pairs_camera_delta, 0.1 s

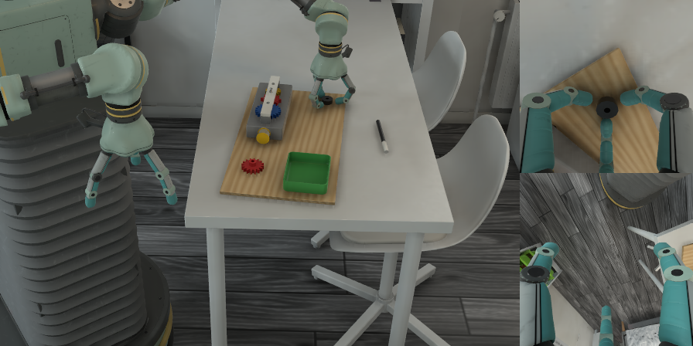R -230 21 1340, -1 81 59, 83 -33 46, 142, tips 0 -82 147, 71 41 147, -71 41 147. L 178 -188 1977, 0 81 59, 99 9 -12, 43, tips 0 30 132, 25 -15 132, -26 -15 132. Camera 1030, 1 -81 -59

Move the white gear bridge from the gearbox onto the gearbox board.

R: position x=+0 y=+0 z=+0 | L: position x=+0 y=-5 z=-3 grip=+1 thumb thumb_x=+0 thumb_y=+0 thumb_z=+0 index index_x=+0 index_y=+0 index_z=+0 middle middle_x=+0 middle_y=+0 middle_z=+1
